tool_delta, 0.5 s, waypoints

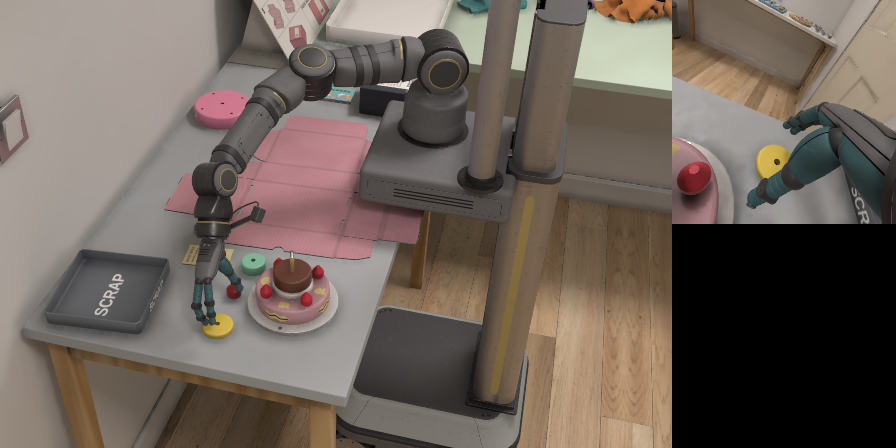R -183 1064 1113, 30 94 -16, -47 0 -89, 81, tips 12 -8 104, 18 87 105, 3 89 105. Base. Camera 1120, 1 62 78, 100 -1 0

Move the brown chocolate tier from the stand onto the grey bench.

R606397437508500476500t500500500i500500500m500498500
